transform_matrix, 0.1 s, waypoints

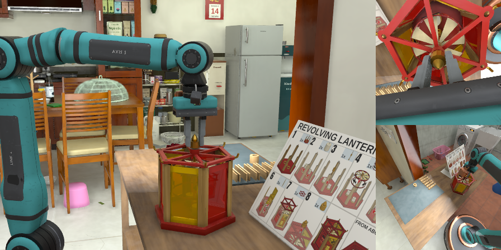R 493 -278 218, 0 0 -100, -100 10 0, 25. Camera 124 -1265 491, 33 92 -21, 94 -33 1
matrix: -0.097 -0.995 0.002 0.493 -0.995 0.097 0.004 -0.278 -0.004 -0.001 -1.000 0.218; gripper: 0.025

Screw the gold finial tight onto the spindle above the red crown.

matrix: -0.822 -0.569 0.000 0.493 -0.569 0.822 0.005 -0.277 -0.003 0.004 -1.000 0.216; gripper: 0.000
